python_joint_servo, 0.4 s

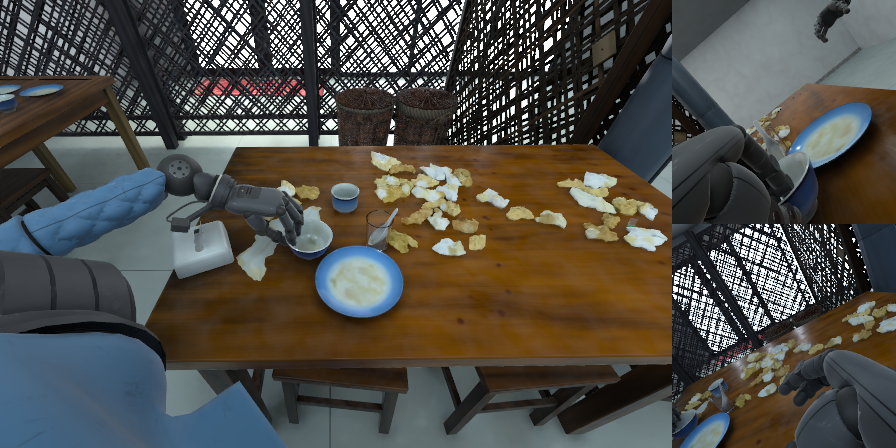R joints 74 69 -64 120 122 -31 27, 503 -132 168, -31 85 -43, 94 34 0, 80, tips 16 -2 124, 28 94 125, 6 95 125, -17 95 121. L joints -33 57 47 118 116 -53 -57, 424 415 47, 27 -28 -92, -65 65 -39, 0, tips 17 -38 123, 24 -53 125, 6 -53 124, -14 -62 121. Torso joints 173. Camera 199 59 458, 53 52 -67, 70 -71 0
right.servo_j([1.290, 1.204, -1.123, 2.092, 2.135, -0.533, 0.470])
right.gripper.move(0.080)
right.move_thumb(0.016, -0.002, 0.124)
right.move_index(0.028, 0.094, 0.125)
right.move_middle(0.006, 0.095, 0.125)
right.move_ring(-0.017, 0.095, 0.121)
left.servo_j([-0.579, 1.002, 0.814, 2.052, 2.020, -0.931, -1.002])
left.gripper.move(0.000)
left.move_thumb(0.017, -0.038, 0.123)
left.move_index(0.024, -0.053, 0.125)
left.move_middle(0.006, -0.053, 0.124)
left.move_ring(-0.014, -0.062, 0.121)
torso.move(0.173)

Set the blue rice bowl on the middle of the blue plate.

right.servo_j([1.287, 1.203, -1.124, 2.090, 2.136, -0.532, 0.467])
right.move_thumb(0.017, -0.002, 0.124)
right.move_index(0.028, 0.095, 0.125)
left.servo_j([-0.569, 1.072, 0.916, 2.139, 2.069, -0.964, -0.878])
left.move_thumb(0.021, -0.068, 0.108)
left.move_index(0.022, -0.032, 0.115)
left.move_middle(0.006, -0.046, 0.120)
left.move_ring(-0.014, -0.058, 0.119)
